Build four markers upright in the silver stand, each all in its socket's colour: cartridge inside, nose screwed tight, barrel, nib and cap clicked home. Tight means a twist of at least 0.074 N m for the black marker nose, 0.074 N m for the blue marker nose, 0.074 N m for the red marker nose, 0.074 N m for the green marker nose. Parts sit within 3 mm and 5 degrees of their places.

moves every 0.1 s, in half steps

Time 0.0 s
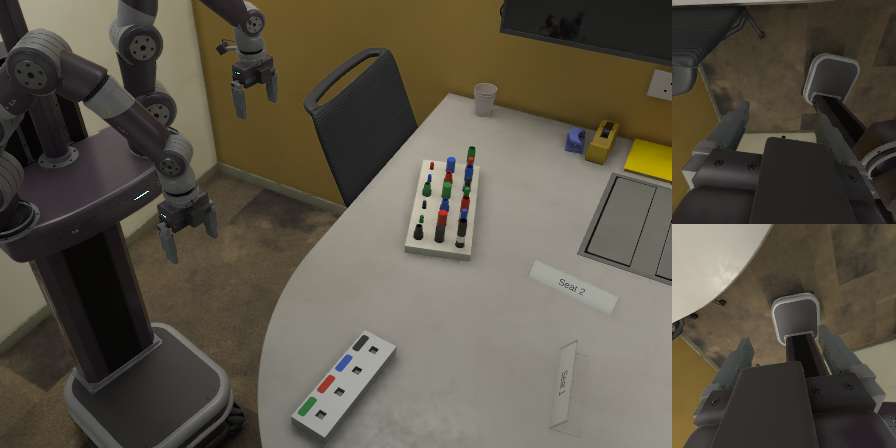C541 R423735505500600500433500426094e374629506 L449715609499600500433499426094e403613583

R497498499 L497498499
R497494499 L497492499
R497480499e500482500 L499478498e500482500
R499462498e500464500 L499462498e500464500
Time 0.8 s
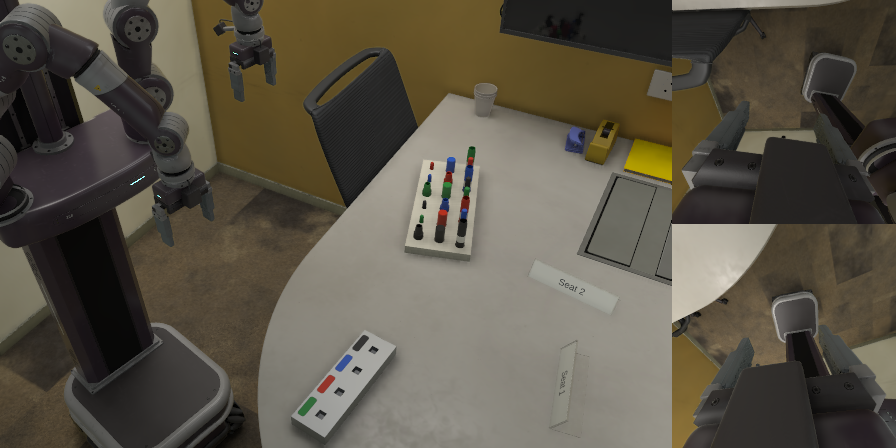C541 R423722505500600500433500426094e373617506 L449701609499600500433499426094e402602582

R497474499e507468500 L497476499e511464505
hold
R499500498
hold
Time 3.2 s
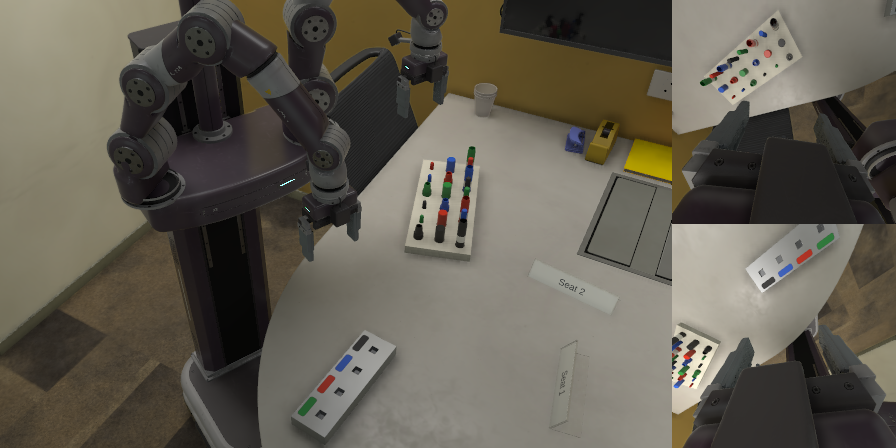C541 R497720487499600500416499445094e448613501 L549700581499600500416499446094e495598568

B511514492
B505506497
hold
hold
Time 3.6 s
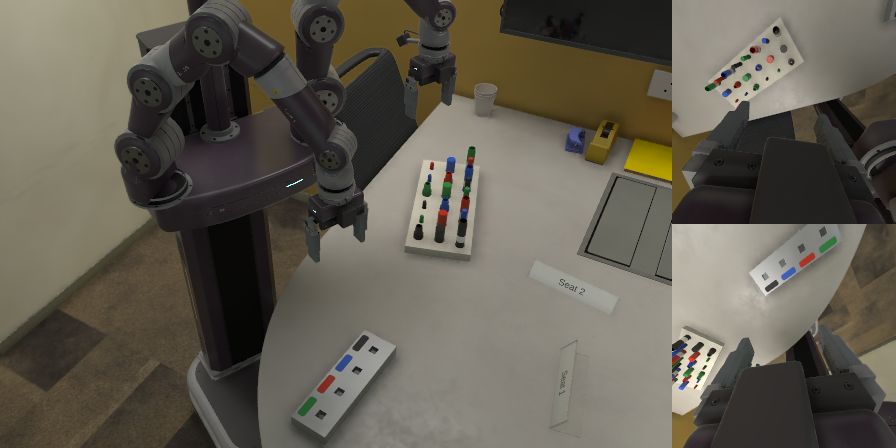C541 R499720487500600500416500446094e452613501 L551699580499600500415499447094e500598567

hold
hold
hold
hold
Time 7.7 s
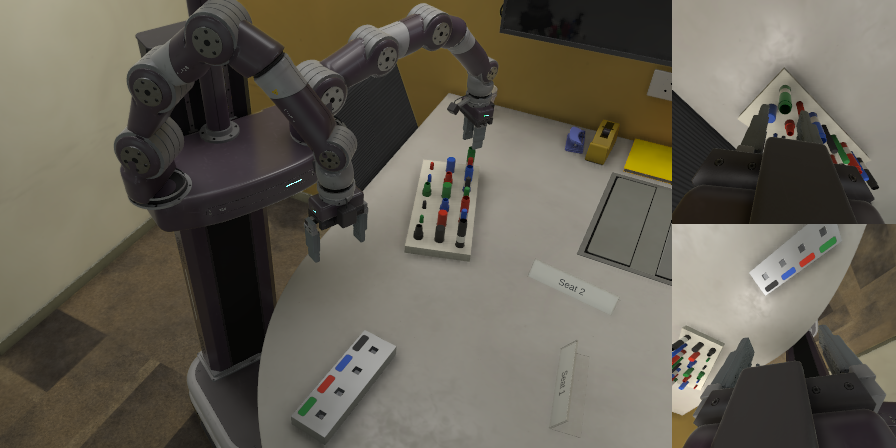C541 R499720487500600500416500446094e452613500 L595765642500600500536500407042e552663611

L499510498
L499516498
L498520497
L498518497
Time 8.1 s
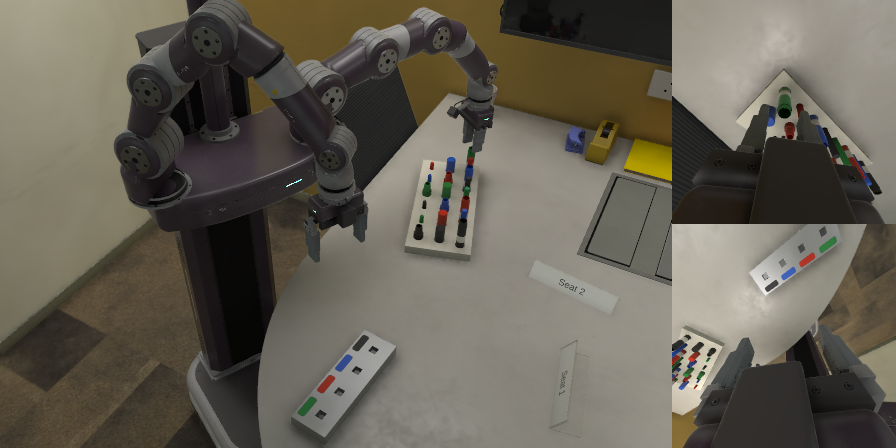C541 R499720487500600500416500446094e452613500 L595769642500600500536500407042e553666611

L499512498
hold
L497502499
L497498499500500500460
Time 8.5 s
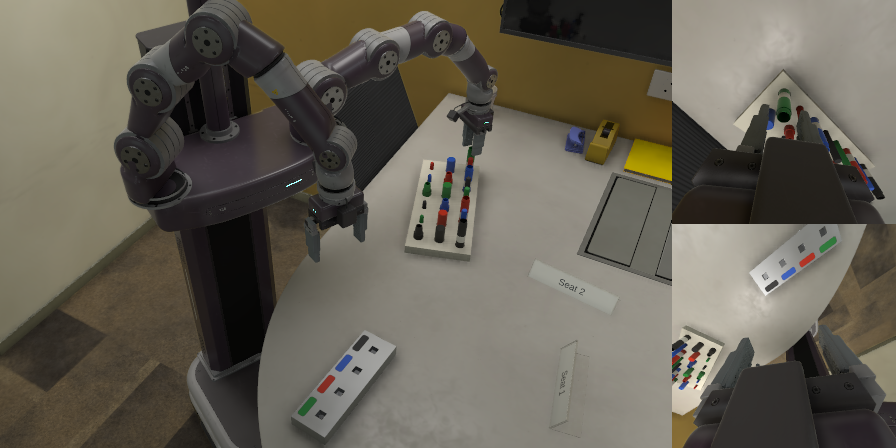C541 R499720487500600500416500446094e452613500 L596770642500600500536500407042e553668611

L497498499500500500460
L499496498500500500467
L499498498
hold
hold
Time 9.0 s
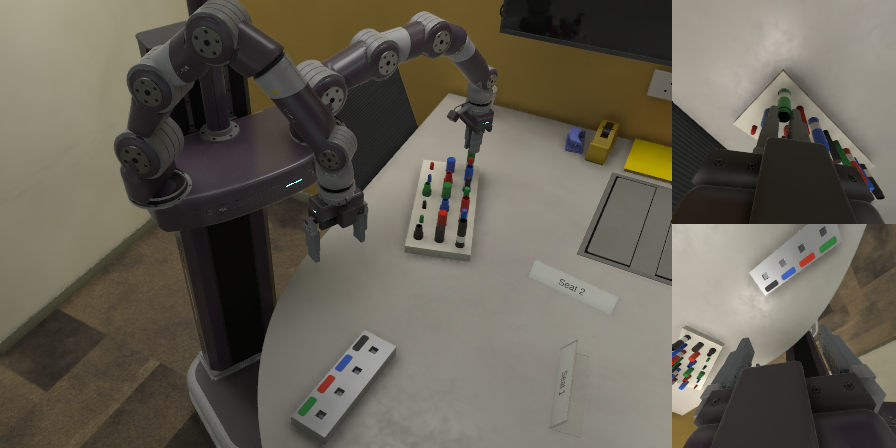C541 R499720487500600500416500446094e452613500 L596771642500600500536500407018e553668611

R494500492 L497488499
R488500482 L497476499
R476498468 L497462499
R463498452 L497452499
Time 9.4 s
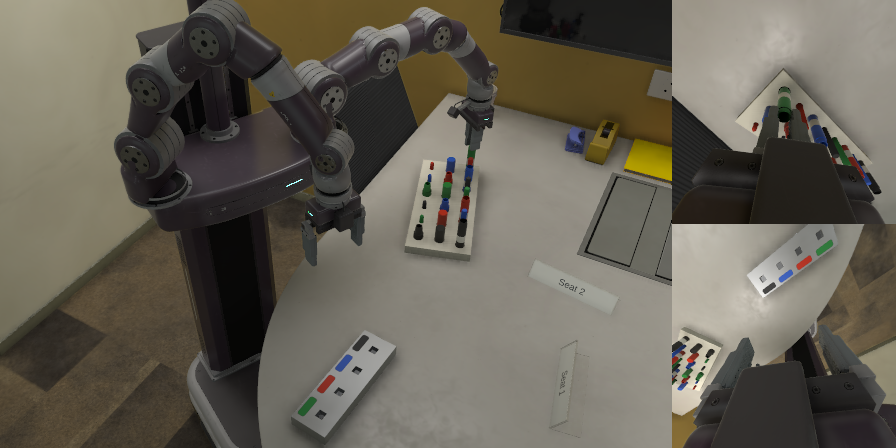C541 R497720483500600500416500446094e451613499 L596766642500600500536500407018e553664611

R450498437 L497436495
R441498426 L497418492
R431498423 L495404479500504500500
R424496426 L494402463498510501500
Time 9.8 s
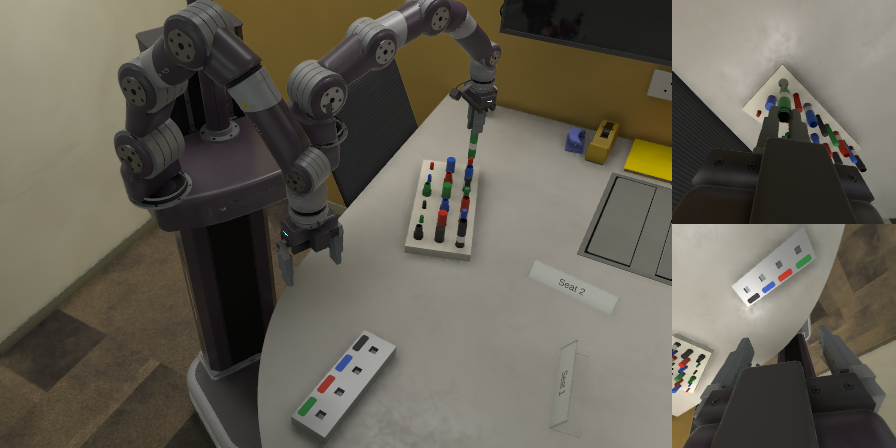C541 R485720469500600500416500446094e445611492 L595751640500600500535500406018e550651608

R417498430 L491418436498516501500
R415498434 L488442414498520501500
R411498439 L487468398500522500500
R407498447 L484488390498520501500
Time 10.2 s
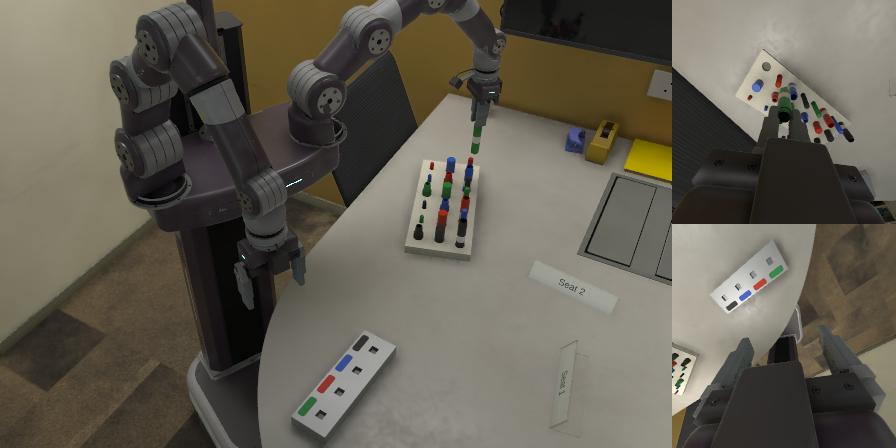C541 R468719456500600501416501446094e436609487 L593738624500600500522500403018e548635598

R402498455 L480498388498520501500
R399498462 L477500387498522501500
R398498470 L476500389498522501500
R401498475 L474500390497520499500
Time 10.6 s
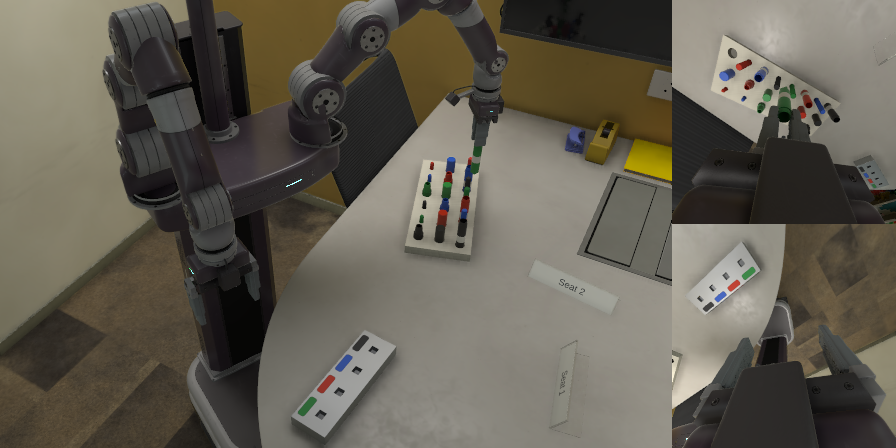C541 R448719447501600501416501446094e426608484 L589738601500600500508500400018e547628585

R413498482 L473500388499520498500
R429498488 L470500388500522500500
R451498492 L470500390498522501500
R469498497 L468500391497522499500
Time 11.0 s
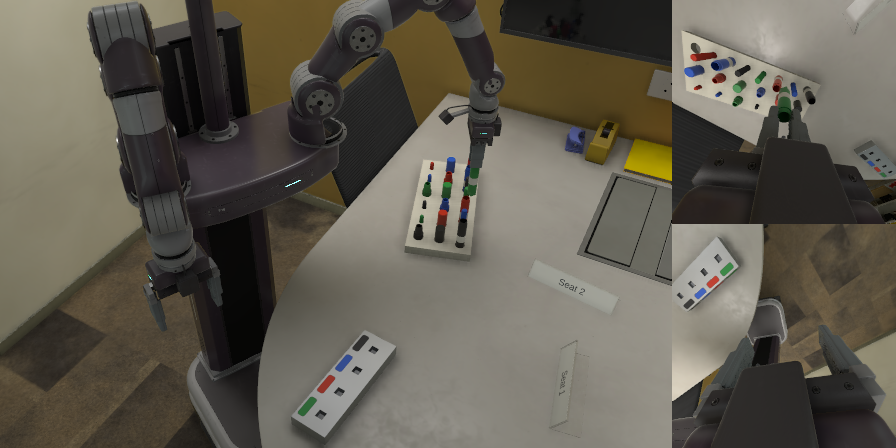C541 R433719445500600500416501446094e419607484 L583738578500600501493501400018e545623572

R483498500 L465500391497520499500
L461500391498520501500
L459500393498522501500
L457500394498522501500
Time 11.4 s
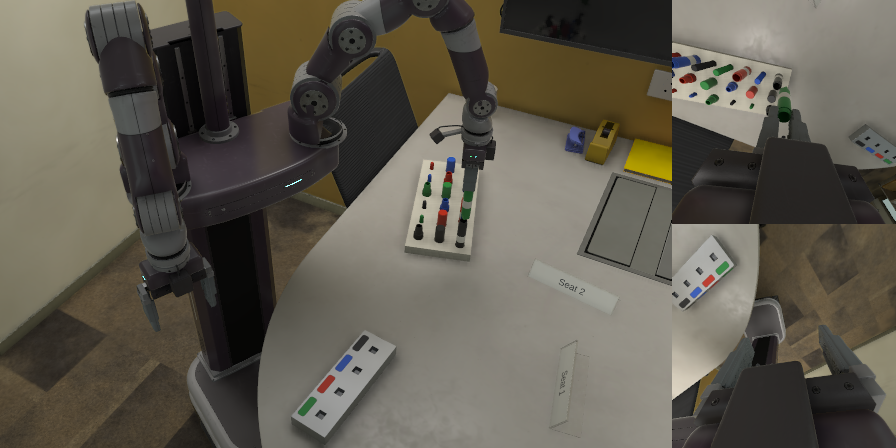C541 R431719444500600500416500446094e418607484 L575738555500600501478501403018e542620559

R498500501e500502500 L453500394498520501500e487492434
Re500502500 L453500394497520499500
L451502395497522499500
L448502395498522501500
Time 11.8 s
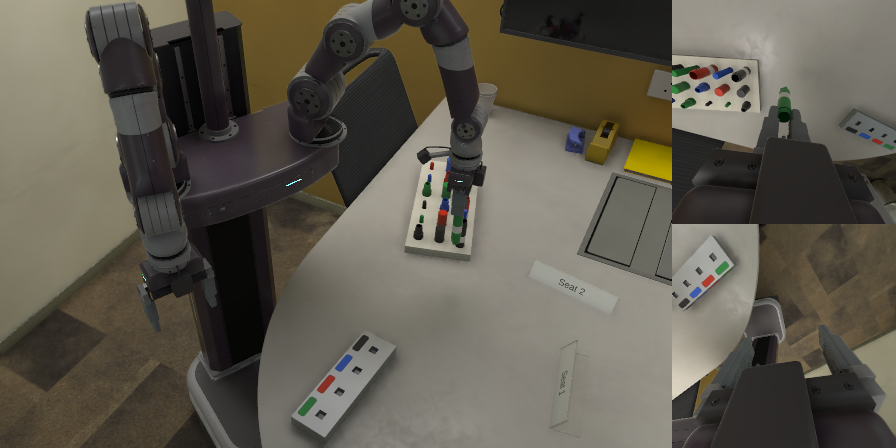C541 R431719444499600500416500446094e419607484 L566739534501600501463501407018e538619544

L445500397498522501500
L444500398498522501500
L441500402498520501500
L440500403498520501500
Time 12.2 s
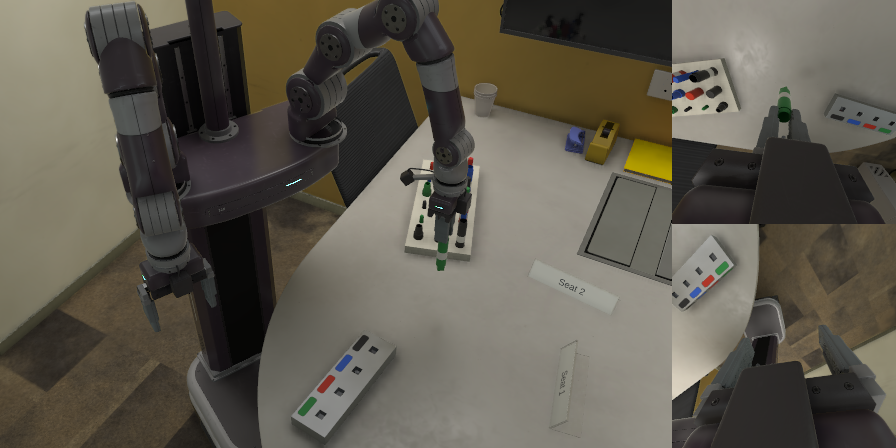C541 R431719444500600500416500446094e419607484 L555739513501600501450501414018e531619531

L440500403496522501500
L435502404497522502500
L434500405498520501500
L432500406498520501500
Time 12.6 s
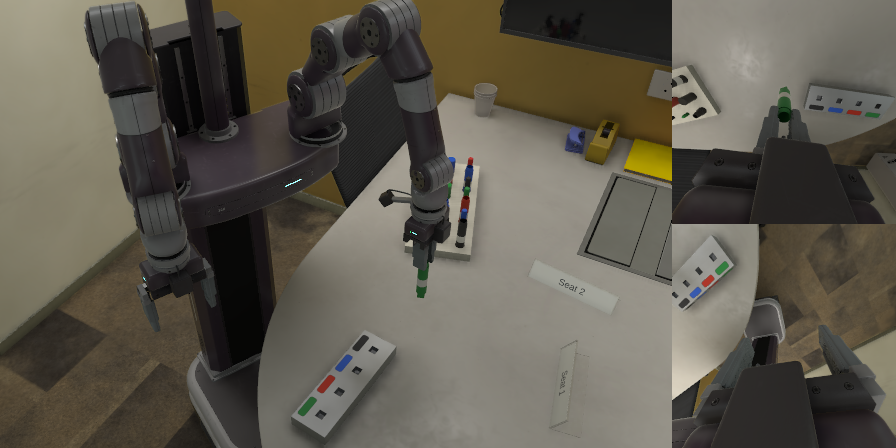C541 R431719444500600500416500446094e418607484 L542739493501600501437501422018e522621519

L431500409498522501500
L430502410498522501500
L428502411498520501500
L426500412498520501500
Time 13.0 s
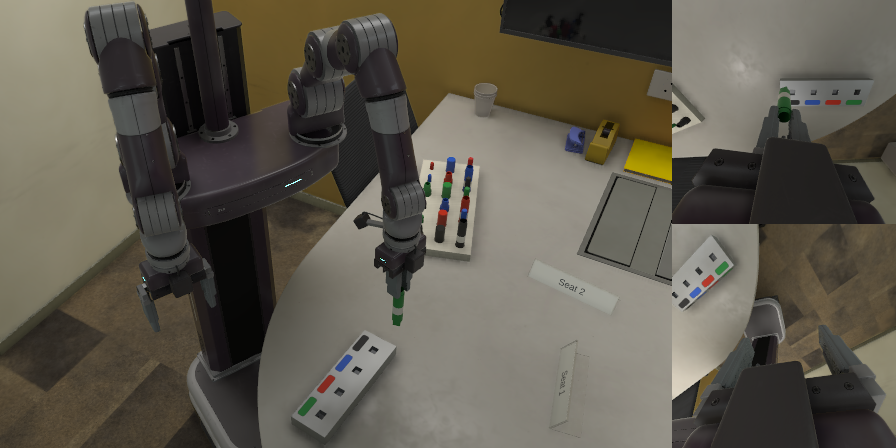C541 R431719444500600500416500446094e418607484 L527740474501600501426501433018e512625509

L423500414498522501500
L423502417498522501500
L423502417498520501500
L421500418498520501500
